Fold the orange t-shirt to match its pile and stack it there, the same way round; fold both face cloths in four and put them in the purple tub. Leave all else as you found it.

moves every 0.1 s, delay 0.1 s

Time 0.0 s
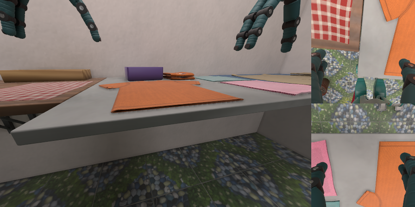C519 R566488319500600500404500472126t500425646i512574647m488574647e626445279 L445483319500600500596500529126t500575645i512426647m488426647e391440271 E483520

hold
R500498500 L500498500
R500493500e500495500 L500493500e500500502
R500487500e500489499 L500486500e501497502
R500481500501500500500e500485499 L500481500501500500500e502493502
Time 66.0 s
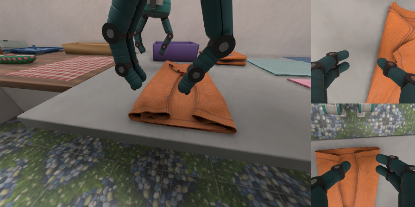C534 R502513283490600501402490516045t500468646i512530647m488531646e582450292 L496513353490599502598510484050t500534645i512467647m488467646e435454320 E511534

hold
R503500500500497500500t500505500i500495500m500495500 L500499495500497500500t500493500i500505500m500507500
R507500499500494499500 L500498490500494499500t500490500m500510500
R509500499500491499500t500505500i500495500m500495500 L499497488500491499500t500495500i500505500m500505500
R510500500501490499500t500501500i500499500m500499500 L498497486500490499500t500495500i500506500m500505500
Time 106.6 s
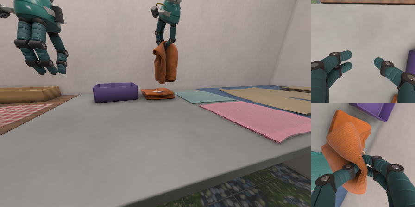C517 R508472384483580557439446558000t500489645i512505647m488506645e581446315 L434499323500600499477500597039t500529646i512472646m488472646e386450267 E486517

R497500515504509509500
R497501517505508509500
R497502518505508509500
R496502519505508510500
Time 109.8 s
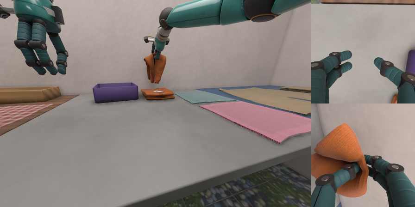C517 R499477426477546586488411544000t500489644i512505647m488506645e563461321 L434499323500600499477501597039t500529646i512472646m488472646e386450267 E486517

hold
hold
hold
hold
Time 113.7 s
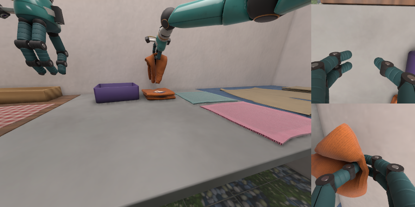C517 R501477426477545586489411544000t500489644i512505647m488506645e565461321 L434499323500600499477501597039t500529646i512472646m488472646e386450267 E486517

R513500497500502500500e511496499 B502496510
R514500497500503500500 B502496512
R515499497500503500500 B502495514
R517500496500503500500 B502494515
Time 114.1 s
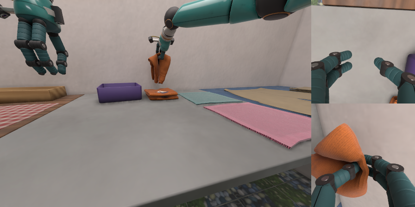C517 R506477425481545587491411544000t500489644i512505647m488506645e570460320 L434499323500600499477500597039t500529646i512472646m488472646e386450267 E486517

R520500496500503500500 B502494516
R521501496500504500500 B503493517
R521500494500504500500 B503493518
R523500494500504500500 B503493520
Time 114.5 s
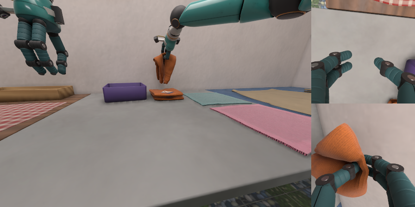C517 R515477423485545588493411545000t500489644i512505647m488506645e576460319 L434499323500600500477500597039t500529646i512472646m488472646e386450267 E486517

R524500493500504500500 B503492521
R524500492500504500500 B503492522
R526500492500504500500 B503492522
R526500491500505500500e519494492 B504491522
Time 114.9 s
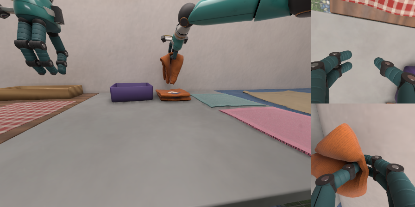C517 R525477420490545589495411545000t500489644i512505647m488506645e585460316 L434499323500600500477500597039t500529646i512472646m488472646e386450267 E486517

R526500490500505500500 B504491523
R527500490499505501500 B504491524
R526502490499505501500 B504491524
R525499489500505500500 B503491523
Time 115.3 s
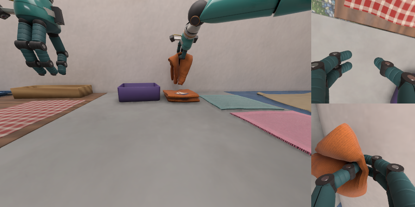C517 R537477415497545589499411545000t500489644i512505647m488506645e594459312 L434499323500600499477501597039t500529646i512472646m488472646e386450267 E486517

R526500488500505500500 B503491524
R526500487500504500500 B504491524
R525500488500504500500 B504491523
R524500488500505500500 B504491522
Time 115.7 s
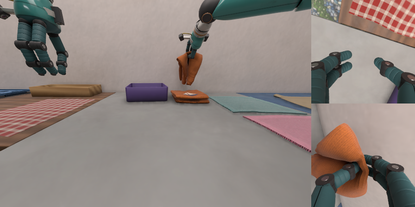C517 R549477410503545589502411545000t500489644i512505647m488506645e602458307 L434499323500600500477500597039t500529646i512472646m488472646e386450267 E486517

R523499487500505500500 B503491522
R522500487500505500500 B503492522
R521501487500504500500 B503493521
R520500488500504500500 B503493520
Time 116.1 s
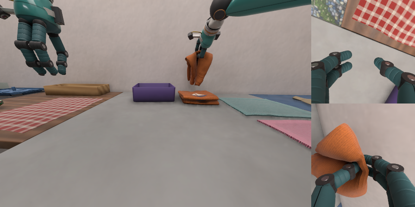C517 R559477405510545589505411545000t500489644i512505647m488506645e609457302 L434499323500600500477500597039t500529646i512472646m488472646e386450267 E486517

R519500489500504500500 B503492519
R518500489500504500500 B503493518
R517499489500503500500 B503494517
R514499490500503500500 B502494515
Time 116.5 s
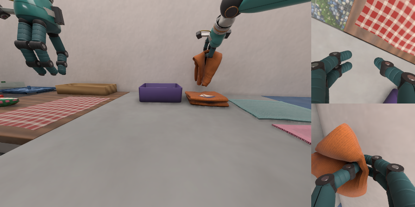C517 R568477399515545588508411544000t500489644i512505647m488506645e614455296 L434499323500600499477500597039t500529646i512472646m488472646e386450267 E486517

R512500490500503500500 B502495513
R513501491500503500500 B502495512
R511500493 B502496511
R508500494499502500500 B501496509
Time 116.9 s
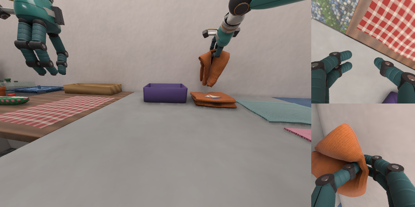C517 R574477395519545587510411544000t500489644i512505647m488506645e618454292 L434499323500600500477500597039t500529646i512472646m488472646e386450267 E486517

R506500494 B501497507
R505499495500501501500 B501498506
R504500497 B501499504
R502500499500501500500
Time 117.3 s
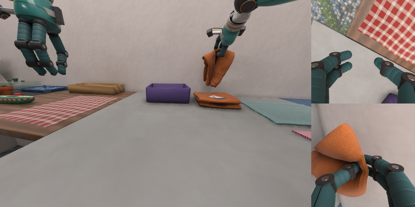C517 R578477392520545587511411544000t500489644i512505647m488506645e620453289 L434499323500600499477500597039t500529646i512472646m488472646e386450267 E486517

B500500501
hold
hold
hold
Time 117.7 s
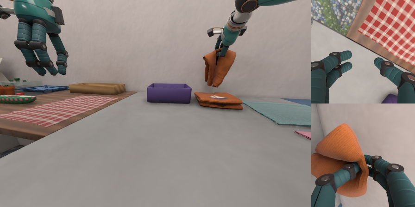C517 R578477392521545587511411544000t500489644i512505647m488506645e620453289 L434499323500600499477501597039t500529646i512472646m488472646e386450267 E486517

hold
hold
hold
hold
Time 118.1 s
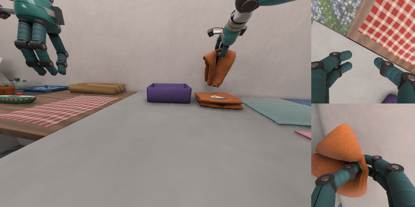C517 R578477392521545587511411544000t500489644i512505647m488506645e620453289 L434499323500600499477501597039t500529646i512472646m488472646e386450267 E486517

hold
hold
hold
hold
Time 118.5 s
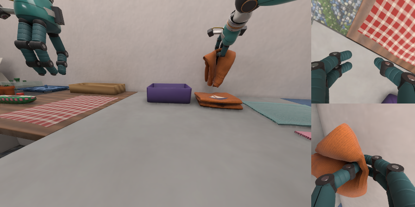C517 R578477392521545587511411544000t500489644i512505647m488506645e620453289 L434499323500600499477501597039t500529646i512472646m488472646e386450267 E486517

hold
hold
hold
hold
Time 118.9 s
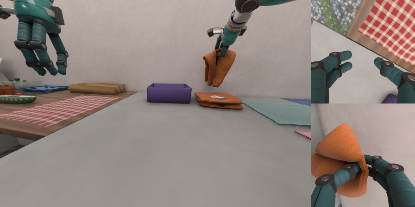C517 R578477392521546587511411544000t500489644i512505647m488506645e620453289 L434499323500600499477501597039t500529646i512472646m488472646e386450267 E486517

R500500500497500501500
R500500500493500502500
R501499500490500502500
R500499500489500503500
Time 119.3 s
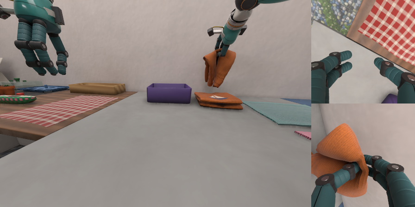C517 R578477392520550584512414549000t500489644i512505647m488506645e620452289 L434499323500600499477501597039t500529646i512472646m488472646e386450267 E486517

R500499500487501504500
R501500500485501504500
R501500499483500504500
R500500500482500504500
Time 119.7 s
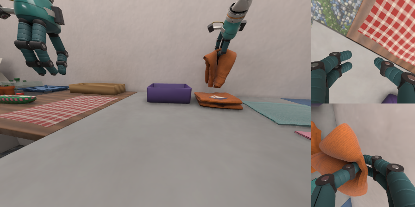C517 R578478392518567572517426565000t500489644i512505647m488506645e616452293 L434499323500600499477500597039t500529646i512472646m488472646e386450267 E486517

R500500500482500504500
R501501500482500504500
R501500500482500504500
R500500501482501504500
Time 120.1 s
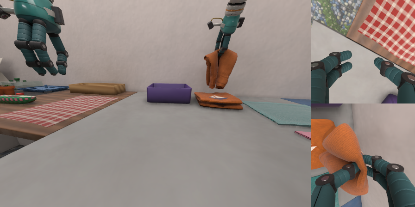C517 R579478391513585551520448583000t500489644i512505647m488506645e609451300 L434499323500600499477500597039t500529646i512472646m488472646e386450267 E486517

R500501501483501504500
R501501500485500504500
R502501500486500503500
R501501500488501502500
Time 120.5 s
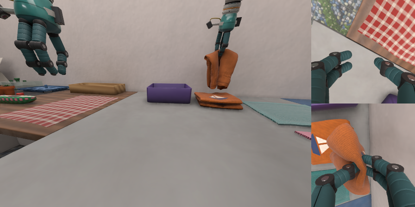C517 R578479390507595529523470593000t500489644i512505647m488506645e598450308 L434499323500600499477500597039t500529646i512472646m488472646e386450267 E486517

R500501501490501502500
R501500500492500502500
hold
hold
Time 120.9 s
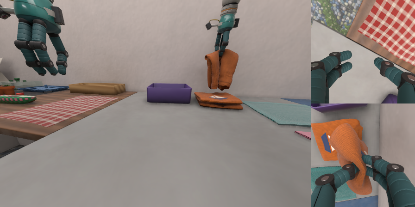C517 R578479390502599511524489597000t500489645i512505647m488506645e585447314 L434499323500600499477501597039t500529646i512472646m488472646e386450267 E486517

hold
hold
R500500500499500500500 E488497
E463491
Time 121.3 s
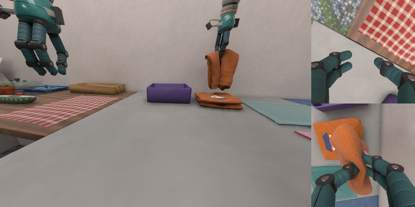C517 R578479390502599510524489597000t500489645i512505647m488506645e585447314 L434499323500600499477501597039t500529646i512472646m488472646e386450267 E486517

E435484
E419480
E424481
E449487
